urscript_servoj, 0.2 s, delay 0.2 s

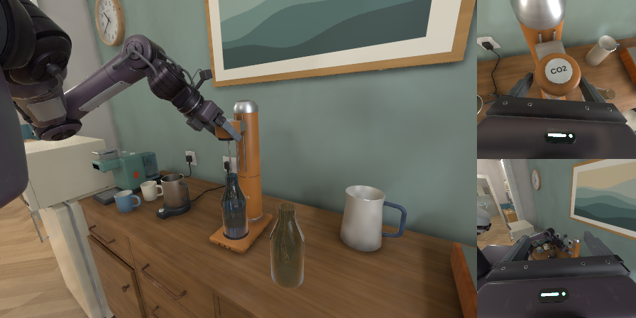R joints 79 35 -13 119 -63 32 -75, 312 2 771, -13 99 -7, 99 13 6, 110. L joints -50 50 69 141 -79 -36 121, 366 476 347, 62 34 -71, 48 -88 0, 94. Torso joints 927. Camera 318 -133 452, 12 95 -28, 99 -15 -7
servoj([1.3712, 0.6052, -0.2340, 2.0760, -1.0939, 0.5597, -1.3124]) # right
rq_move(0) # right
servoj([-0.8651, 0.8686, 1.2123, 2.4636, -1.3821, -0.6217, 2.1132]) # left
rq_move(38) # left
set_torso([0.927])

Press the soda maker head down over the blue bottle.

servoj([1.3747, 0.6053, -0.2328, 2.0748, -1.0950, 0.5612, -1.3102]) # right
servoj([-0.8819, 0.9408, 1.2731, 2.4469, -1.4244, -0.5665, 2.1783]) # left
rq_move(134) # left
set_torso([0.926])
